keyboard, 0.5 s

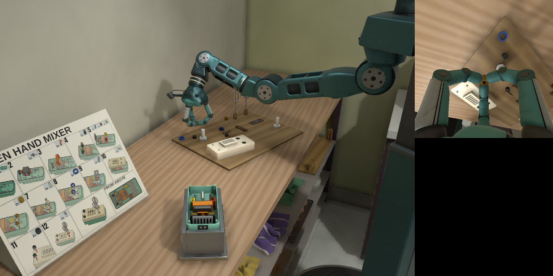R -53 607 1324, 0 100 0, 60 0 80, 11, tips 0 -12 135, 12 7 136, -13 7 136. Base. Camera 702, -1 45 89, 100 1 0

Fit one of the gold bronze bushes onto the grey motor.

> r44 x11 middle 0 -1 -2
